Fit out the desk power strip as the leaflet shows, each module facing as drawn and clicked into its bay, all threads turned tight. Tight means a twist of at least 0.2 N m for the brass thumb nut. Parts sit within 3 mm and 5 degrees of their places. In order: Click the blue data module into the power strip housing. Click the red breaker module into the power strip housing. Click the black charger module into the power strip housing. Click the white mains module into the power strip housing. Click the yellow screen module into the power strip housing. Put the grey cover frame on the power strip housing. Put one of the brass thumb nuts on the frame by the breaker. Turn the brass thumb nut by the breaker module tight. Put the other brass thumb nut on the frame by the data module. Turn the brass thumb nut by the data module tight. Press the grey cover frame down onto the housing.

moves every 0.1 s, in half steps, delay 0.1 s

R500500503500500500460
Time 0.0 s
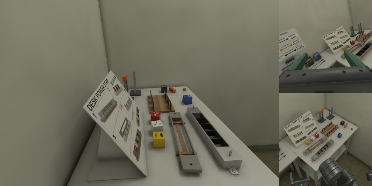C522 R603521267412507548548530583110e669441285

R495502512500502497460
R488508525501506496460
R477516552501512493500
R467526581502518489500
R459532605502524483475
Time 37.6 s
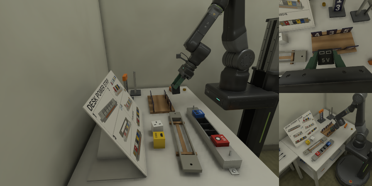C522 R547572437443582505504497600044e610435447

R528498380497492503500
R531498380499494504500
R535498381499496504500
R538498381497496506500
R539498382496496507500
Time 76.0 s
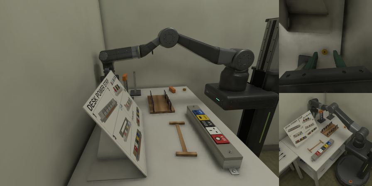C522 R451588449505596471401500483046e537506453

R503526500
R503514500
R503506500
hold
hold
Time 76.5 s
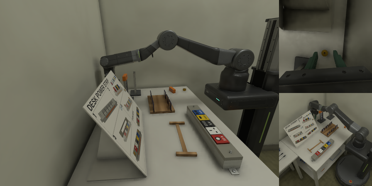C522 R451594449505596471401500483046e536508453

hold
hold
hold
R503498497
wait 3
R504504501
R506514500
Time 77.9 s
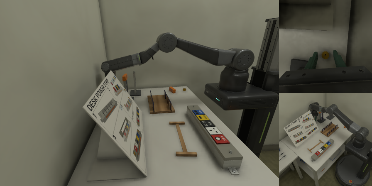C522 R452602449505596471401500483046e535511453

R503510500
hold
R503500500
R501498501500500500465
hold
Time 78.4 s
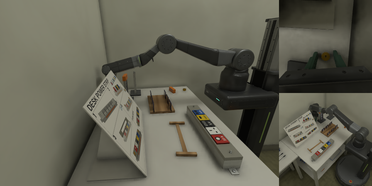C522 R453605449505596471401500483046e535512453

hold
hold
hold
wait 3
R503494500
R503490500
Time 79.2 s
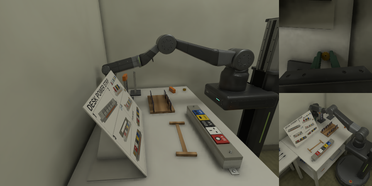C522 R453605449505596471401500483025e535512453

R501484499
R501480499
R500472500
R499464499
R496454499
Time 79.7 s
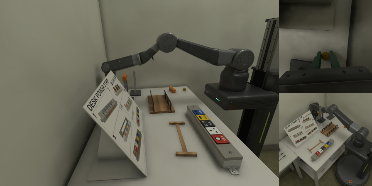C522 R452600449505596471401500483025e536509453

R497446497
R497440497
R500436497
R501434496
R504434493
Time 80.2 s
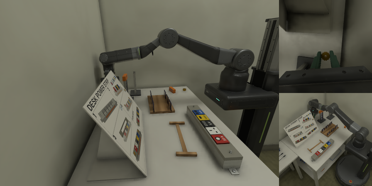C522 R451585449505596471401500483025e538503453

R514432491
R529428489
R553424489
R576426491
R592446494
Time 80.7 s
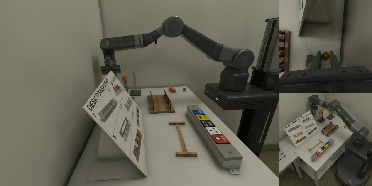C522 R459567446504596471401500483025e548482451

R598470497501498499500
R594490485501486499500
R586496470503468500500
R580504448506442503500
R576510428504420504500
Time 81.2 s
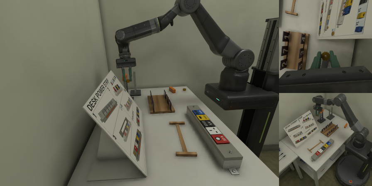C522 R483561441508596474405499468025e563464447

R574514416504408504500
R574512416504404504500
R575512417503402503500
R575512417503402503500
R574512418503402503500
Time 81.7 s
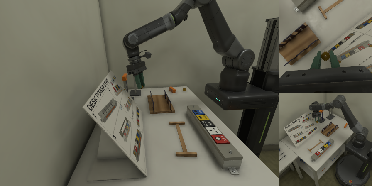C522 R502565419521597491463499407025e571460432

R572512420501400501500
R571512421500402500500
R568510422501402501500
R568510422501402501500
R568510422500402500500
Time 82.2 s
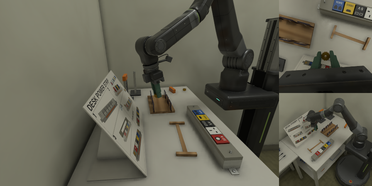C522 R521569398518598512551501414025e582457416

R568510422500402500500
R567508423500402500500
R565508422500402500500
R567508420501402499500
R567508420503402500500
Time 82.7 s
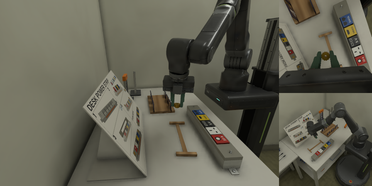C522 R538572376502597522599501488025e596455403

R567508420501402501500
R568508422501402501500
R570508420501402501500
R569508417501402501500
R571512419501404501500
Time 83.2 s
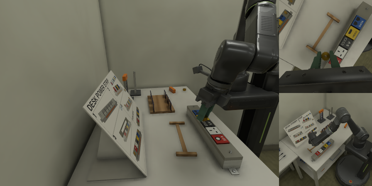C522 R556574354481597517570501571025e611454395

R570522423502406504500
R564534429502412504500
R547542451500438503500
R526546475499466501500
R507534493
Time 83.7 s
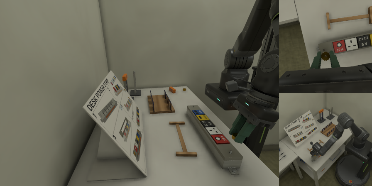C522 R572584336471596501503500600025e620458387

R501520501500496500500
R500506503500500500500
hold
hold
hold
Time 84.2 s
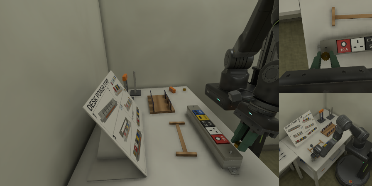C522 R572587336471596500502500600025e619459386

hold
R497500503
hold
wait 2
R489502503
R476506505
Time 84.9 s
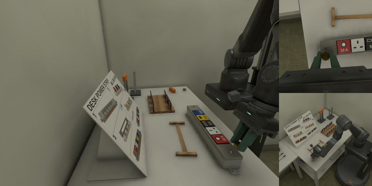C522 R571587336471596500502500600025e618460385

R476508505
R485506505
R494504503
R499506501
R499508501
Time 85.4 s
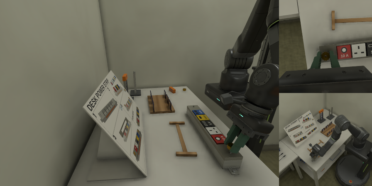C522 R567589337471596501502500600025e616461384

R499508501
R500508503
R501506501
hold
R500500503
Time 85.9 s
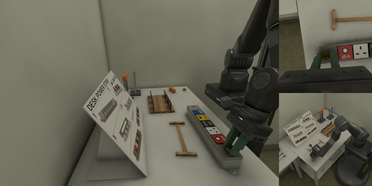C522 R567591337471596500502500600025e615462383

hold
hold
R500500503500500500512
hold
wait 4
R501500501500500492500
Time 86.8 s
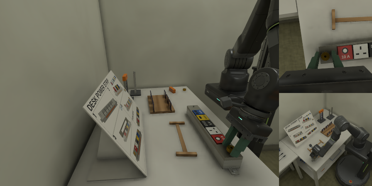C522 R567591337471596500502500600037e615462383

R503502503500500476500
R503502503500500465500
R506502500499500459500
R506500500500500467500
R504500501
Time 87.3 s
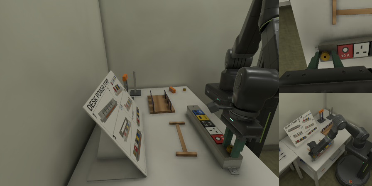C522 R568592337499600500502500600037e608464384

hold
R501498501
R500498500499500499500
hold
hold
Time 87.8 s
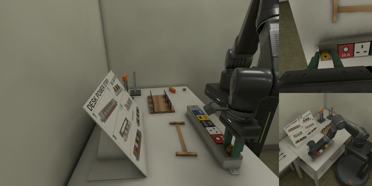C522 R568592337500600500502500600037e608464384

hold
R500498503500450500500
R500498503500402500500
R501498501499382501500
R501498501499388501500
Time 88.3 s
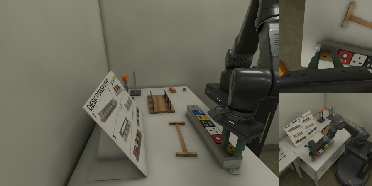C522 R568592337500600500448500585037e608464384

R501498501500430500500
R500500503500474500500
R500500503
hold
R501498501
hold
R503498500500500500484
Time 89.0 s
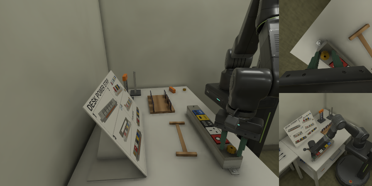C522 R568592337500600500424500565037e608464384

hold
hold
hold
hold
hold
R501498501500508500495
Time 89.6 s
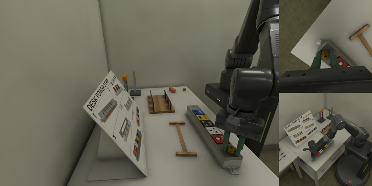C522 R569592336500600500424500565024e608464384

R501498501500548500500
R501498501500594500500
R501498501500616500500
R501498501500618500500
R501498501500618500500
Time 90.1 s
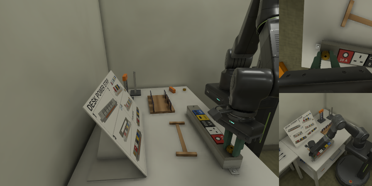C522 R568592336500600500492500600024e608464384

R501498501499620501500
R501498501499620501500
R500498500499620499500
R500498500499620499500
R500498500499620501500
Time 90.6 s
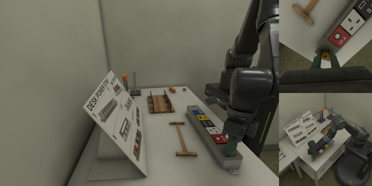C522 R569592337500600500585500552024e608464384

R500498500499620501500
R500498500499620501500
R500498500499620501500
R500498500499620501500
R500498500499620501500
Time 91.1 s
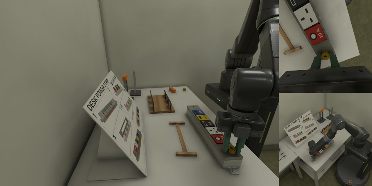C522 R569592337500600501585500448024e608464384

R500498500499620501500
R500498500499620501500
R499498501499620501500
R499498501499620501500
R499498501500620500500
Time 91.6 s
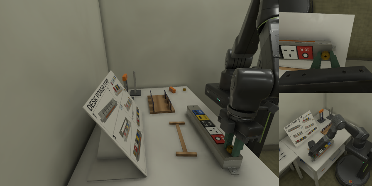C522 R569592336500600500492500400024e608464384

R499498501500620500500
R499498501499620501500
R499498501499618501500
R499498501500618500500
R499496501500620500500
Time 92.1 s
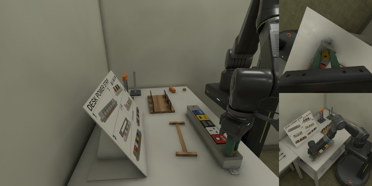C522 R569592336501600500408501461024e608464384

R500496503499612501500
R500496503500572500500
hold
hold
hold
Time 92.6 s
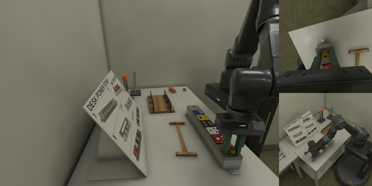C522 R569592336500600500401501515024e608464384

R500496503500500500510
hold
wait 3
R501500501
R501500501500474500500
R501500501499426501500
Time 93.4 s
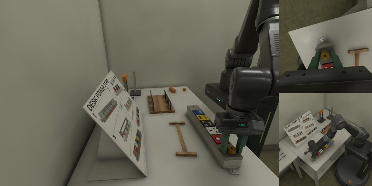C522 R568592337501600500401501513034e608464384

R501498501499390501500
R501498501500378500500
R501498501500378500500
R501500501500378500500
R501500501499378499500
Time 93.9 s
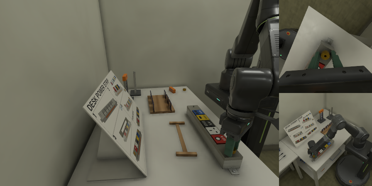C522 R569592336500600500436500423034e608464384

R500498503499378499500
R500498503499378501500
R500498503499378501500
R501498501500378500500
R500498500500378500500
